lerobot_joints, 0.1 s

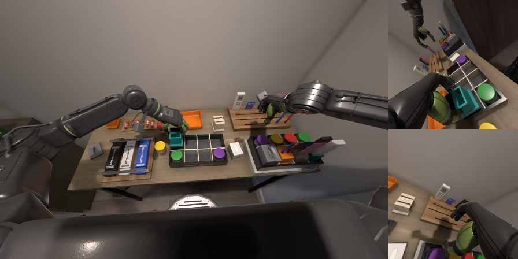R joints 115 76 -123 130 52 -68 78, 427 -319 201, 0 0 -100, 97 -25 0, 57, tips 15 11 125, 24 83 126, 6 83 126, -10 40 66, -22 39 59. L joints 62 41 -71 108 89 -64 -31, 406 58 144, 1 0 -100, 0 100 0, 45, tips 15 -16 124, 24 -75 125, 6 -75 125, -10 -43 56, -22 -42 51. Torso joints 464. Base. Head -3 56. Camera 94 -6 621, 56 -3 -83, -6 -100 0
{"right_j1.pos": 114.5, "right_j2.pos": 76.0, "right_j3.pos": -122.8, "right_j4.pos": 130.3, "right_j5.pos": 51.6, "right_j6.pos": -68.1, "right_j7.pos": 78.1, "right_grip.pos": 59, "right_thumb_x.pos": 15.2, "right_thumb_y.pos": 10.7, "right_thumb_z.pos": 124.6, "right_index_x.pos": 23.8, "right_index_y.pos": 82.8, "right_index_z.pos": 125.5, "right_middle_x.pos": 6.2, "right_middle_y.pos": 82.8, "right_middle_z.pos": 125.6, "right_ring_x.pos": -10.0, "right_ring_y.pos": 40.2, "right_ring_z.pos": 65.8, "right_little_x.pos": -21.7, "right_little_y.pos": 38.8, "right_little_z.pos": 59.2, "left_j1.pos": 62.5, "left_j2.pos": 41.2, "left_j3.pos": -70.6, "left_j4.pos": 108.2, "left_j5.pos": 88.7, "left_j6.pos": -63.7, "left_j7.pos": -31.2, "left_grip.pos": 46, "left_thumb_x.pos": 15.1, "left_thumb_y.pos": -15.8, "left_thumb_z.pos": 124.4, "left_index_x.pos": 23.5, "left_index_y.pos": -75.3, "left_index_z.pos": 125.4, "left_middle_x.pos": 6.4, "left_middle_y.pos": -75.4, "left_middle_z.pos": 125.4, "left_ring_x.pos": -9.9, "left_ring_y.pos": -43.2, "left_ring_z.pos": 55.5, "left_little_x.pos": -21.9, "left_little_y.pos": -41.8, "left_little_z.pos": 50.7, "t1.pos": 464.0, "forward.pos": 0.0, "left.pos": 0.0, "turn_left.pos": 0.0, "pan.pos": -3.4, "tilt.pos": 55.7}

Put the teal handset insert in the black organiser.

{"right_j1.pos": 114.5, "right_j2.pos": 76.0, "right_j3.pos": -122.8, "right_j4.pos": 130.3, "right_j5.pos": 51.5, "right_j6.pos": -68.1, "right_j7.pos": 78.2, "right_grip.pos": 59, "right_thumb_x.pos": 15.4, "right_thumb_y.pos": 10.8, "right_thumb_z.pos": 124.6, "right_index_x.pos": 23.8, "right_index_y.pos": 83.4, "right_index_z.pos": 125.5, "right_middle_x.pos": 6.1, "right_middle_y.pos": 82.9, "right_middle_z.pos": 125.6, "right_ring_x.pos": -10.1, "right_ring_y.pos": 40.1, "right_ring_z.pos": 65.6, "right_little_x.pos": -20.9, "right_little_y.pos": 39.5, "right_little_z.pos": 59.4, "left_j1.pos": 61.8, "left_j2.pos": 40.9, "left_j3.pos": -71.0, "left_j4.pos": 107.7, "left_j5.pos": 88.8, "left_j6.pos": -63.5, "left_j7.pos": -31.3, "left_grip.pos": 31, "left_thumb_x.pos": 17.1, "left_thumb_y.pos": -38.7, "left_thumb_z.pos": 120.4, "left_index_x.pos": 22.5, "left_index_y.pos": -63.7, "left_index_z.pos": 123.4, "left_middle_x.pos": 6.0, "left_middle_y.pos": -63.9, "left_middle_z.pos": 122.4, "left_ring_x.pos": -10.0, "left_ring_y.pos": -43.5, "left_ring_z.pos": 55.4, "left_little_x.pos": -21.5, "left_little_y.pos": -41.8, "left_little_z.pos": 50.7, "t1.pos": 464.3, "forward.pos": 0.0, "left.pos": 0.0, "turn_left.pos": 0.0, "pan.pos": -3.4, "tilt.pos": 55.7}
